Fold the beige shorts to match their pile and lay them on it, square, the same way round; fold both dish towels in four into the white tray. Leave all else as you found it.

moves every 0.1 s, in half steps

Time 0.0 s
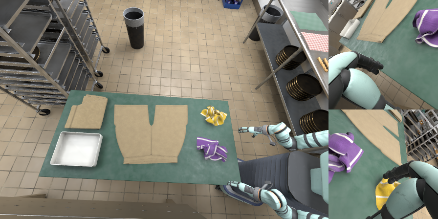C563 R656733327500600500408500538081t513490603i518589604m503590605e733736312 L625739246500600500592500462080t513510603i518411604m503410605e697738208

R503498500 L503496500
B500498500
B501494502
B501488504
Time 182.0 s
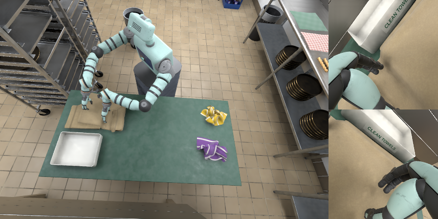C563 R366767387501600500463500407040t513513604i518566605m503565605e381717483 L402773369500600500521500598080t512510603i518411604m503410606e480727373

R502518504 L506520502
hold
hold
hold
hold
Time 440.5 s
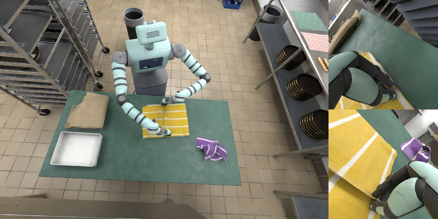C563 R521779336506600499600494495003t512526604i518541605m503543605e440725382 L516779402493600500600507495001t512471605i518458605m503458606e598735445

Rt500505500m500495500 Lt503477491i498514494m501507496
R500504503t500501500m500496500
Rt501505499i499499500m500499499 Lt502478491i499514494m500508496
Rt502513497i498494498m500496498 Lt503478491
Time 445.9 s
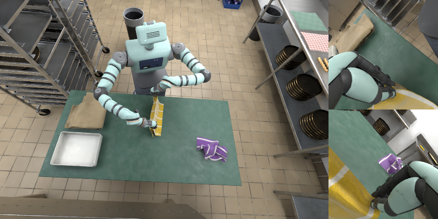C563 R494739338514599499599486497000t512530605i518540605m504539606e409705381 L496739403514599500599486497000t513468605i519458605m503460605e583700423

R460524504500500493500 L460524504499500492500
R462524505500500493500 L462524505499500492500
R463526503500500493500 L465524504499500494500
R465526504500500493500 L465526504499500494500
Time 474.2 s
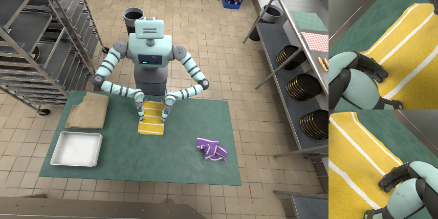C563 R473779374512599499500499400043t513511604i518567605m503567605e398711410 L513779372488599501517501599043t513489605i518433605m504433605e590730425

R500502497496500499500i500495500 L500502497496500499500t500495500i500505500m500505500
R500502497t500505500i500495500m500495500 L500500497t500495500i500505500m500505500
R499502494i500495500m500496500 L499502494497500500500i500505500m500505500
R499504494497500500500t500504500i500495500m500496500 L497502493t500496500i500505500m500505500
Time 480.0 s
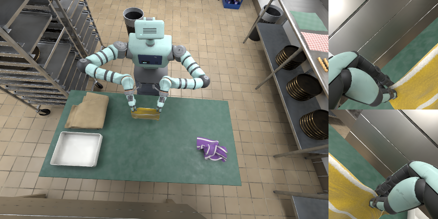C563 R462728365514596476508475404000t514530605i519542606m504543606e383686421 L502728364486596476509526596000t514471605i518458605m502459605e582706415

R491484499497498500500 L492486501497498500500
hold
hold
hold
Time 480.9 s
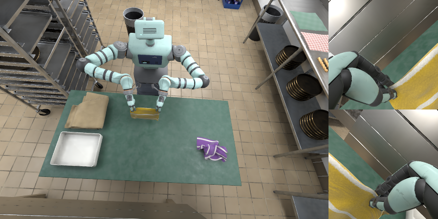C563 R461727364515596475509474404000t514530605i519542606m504543606e381685422 L501727364486596475508526596000t514471605i518458605m502459605e581706415

hold
hold
hold
hold
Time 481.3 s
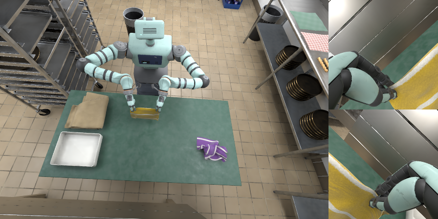C563 R461727364515596475509474404000t514530605i519542606m504543606e381685422 L501727364486596475508526596000t514471605i518458605m502459605e581706415

hold
R499490487 L500490490
R498484472497498500500e508494496 L499482474497498500500
R498478462496496499500e508498496 L497478466496496499500e484492491
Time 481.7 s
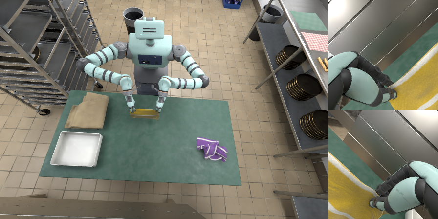C563 R461726361515596475510473404000t514530605i519542606m504543606e382685421 L501725361486596474508527596000t514471605i518458605m502459605e580705414

R499476457496496499500 L499476463496496499500
R498472452494496498500 L497472459494494501500
R498472447494496498500 L498472454494494501500
R497468442493494500500 L497468449493494500500
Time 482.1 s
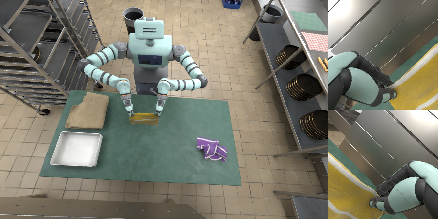C563 R461720350516595472513470405000t514530605i519542606m504543606e384685420 L501720351487595471504530595000t514471605i518458605m502459605e576703412

R498466437493494500500 L497466446493496500500
R496466436491494499500 L498466444493494500500
R498466437491494499500 L497464446492494501500
R498464437492496497500 L497464446492494501500
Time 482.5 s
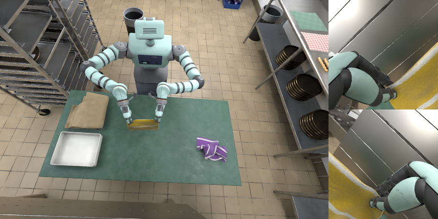C563 R460714335518593469517466408000t514530605i519542606m504543606e389686416 L500713338488593466500534594000t514471605i518458605m502459605e569701409

R498464437492496497500 L498464447493494500500
R499468440493494500500 L499466450493494500500
R499470446493494500500e541500480 L498468452492496501500
R500472451494496498500 L499472457493496500500
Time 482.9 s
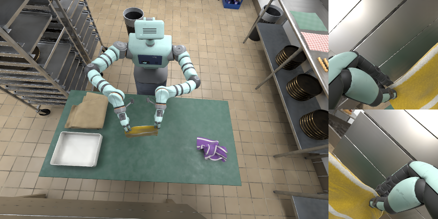C563 R460707321521592466521462410000t514530605i519542606m504543606e397687412 L499707326490592462496538592000t514471605i518458605m502459605e561698407

R500474456494498498500 L499474463493496500500
R498476462493498500500 L499476467493496500500
R499480470494498501500 L499480474
R500488486 L499488487497498500500
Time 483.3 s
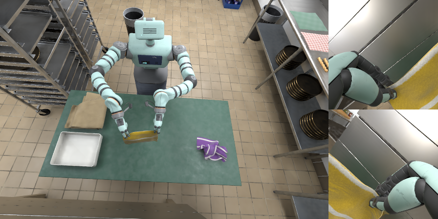C563 R460703311522590463522458412000t515530605i519542606m504543606e404687409 L499702318491590458494541591000t514471605i518458605m502459605e555696406

R501494498498500499500
hold
hold
hold
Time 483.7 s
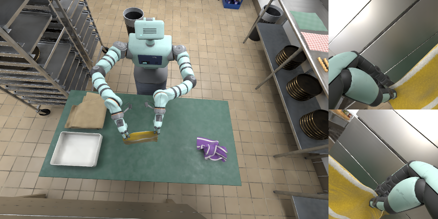C563 R460702311522590462522458412000t515530605i519542606m504543606e405687409 L499702317491590458493542591000t514471605i518458605m502459605e554696405

hold
hold
hold
R501496506
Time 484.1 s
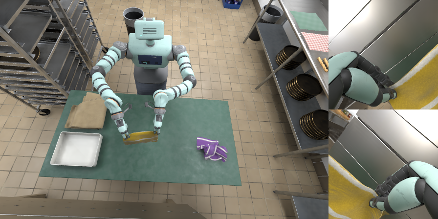C563 R460702311522590462522458412000t515530605i519542606m504543606e405687409 L499702317491590458493542591000t514471605i518458605m502459605e554696405

hold
hold
hold
hold
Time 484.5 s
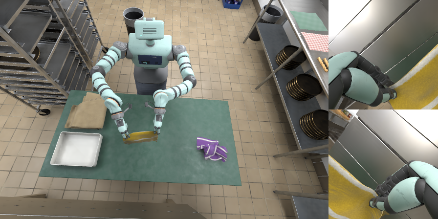C563 R460702311522590462522458412000t515530605i519542606m504543606e405687409 L499702317491590458493542590000t514471605i518458605m502459605e554696405

hold
hold
hold
B501497499
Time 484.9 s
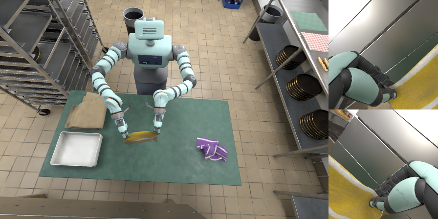C563 R460702311522590462522458412000t515530605i519542606m504543606e405687409 L499702317491590458493542590000t514471605i518458605m502459605e554696405

B502489496
R498498503 B504478493
B507467489
B509458486
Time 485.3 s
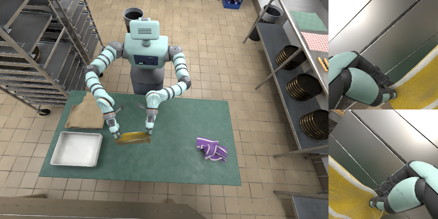C563 R448702310521590462520458412000t515530605i519542606m504543606e394687409 L488702316490590458495542591000t514471605i518458605m502459605e543696402

B510450483
B511444482
B512440480
B512437479
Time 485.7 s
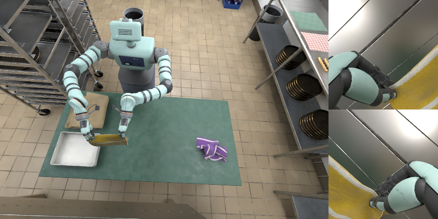C563 R412702307519590461515458411000t514530605i519542606m504543606e365687410 L452702311488590458500542591000t514471605i518458605m502459605e514696395

B512436479
B512437479
B512441480
B511446482
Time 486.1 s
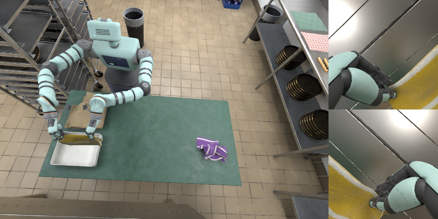C563 R371702307517590460509458410000t514530605i519542606m504543606e332687412 L411702308486590459506542591000t514471605i518458605m502459605e479696388

B509453484
B507461487
B506471490
B504481494
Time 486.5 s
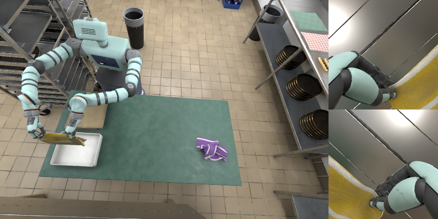C563 R344702309515590459505458410000t514530605i519542606m504543606e310687415 L384702308484590460510542590000t514470605i518458605m502459605e457696385

hold
hold
hold
hold
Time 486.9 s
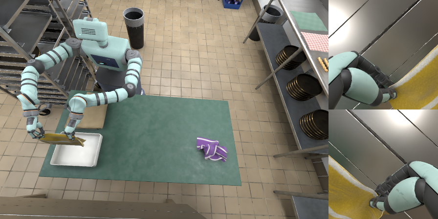C563 R345702309515590459506458409000t514530605i519542606m504543606e308687416 L384702308483590460510542590000t514470605i518458605m502459605e455696385

hold
hold
hold
hold
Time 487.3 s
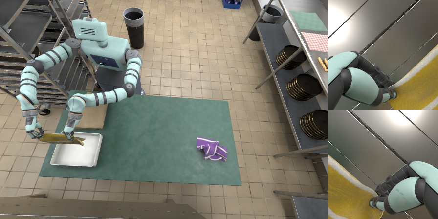C563 R343702309515590459505458409000t514530605i519542606m504543606e308687416 L383702308484590460510542590000t514470605i518458605m502459605e454696385

hold
hold
hold
hold
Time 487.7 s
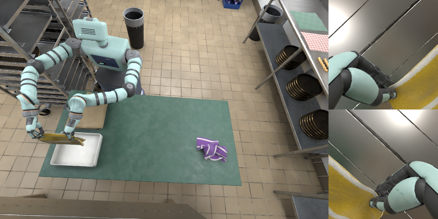C563 R344702309515590459506458409000t514530605i519542606m504543606e308687416 L384702308484590460510542590000t514470605i518458605m502459605e454696385

hold
hold
R502502504 L500502503
R502516501e502538487 L502516501e489536492
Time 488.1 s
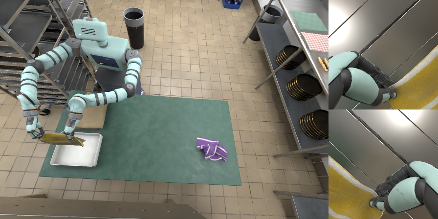C563 R344703309515590459506458410000t514530605i519542606m504543606e308687416 L384703308483590460510542590000t514470605i518458605m502459605e454696385

R500534500e498568479 L500534500e486570485
R500552497503500500500e493580478 L501550496503500500500e486584482
R500552497e492576480 L501552496e487582481
R500542500e491570481 L500544500e491574481
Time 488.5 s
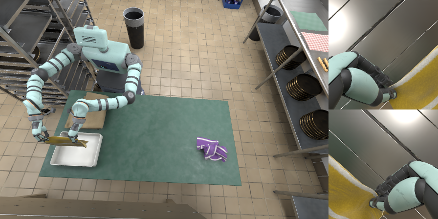C563 R344715308515591460506459409000t514530605i519542606m504543606e306703412 L383715307484591461510541591000t514470605i518458605m502459605e452713381

R502532504e491564481 L501534506e491566481
R503534507e491564481 L501534508e488568482
R501532506e493560483 L501532506e487566481
R502532504e494560481 L500532503e486564482
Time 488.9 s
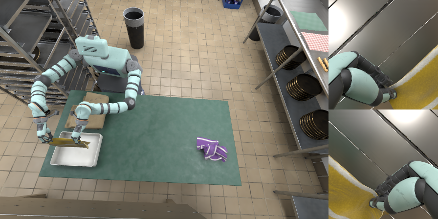C563 R344723308515590460506459409000t514530605i519542606m504543606e302717409 L383723307483591461510541591000t514470605i518458605m502459605e451728377

R502532504e494560481 L502532501e486566482
R502530504e494560481 L502530504e483566483
R501524506e495562479 L501524508e478568482
R501512508e497558476 L501514508e471564482
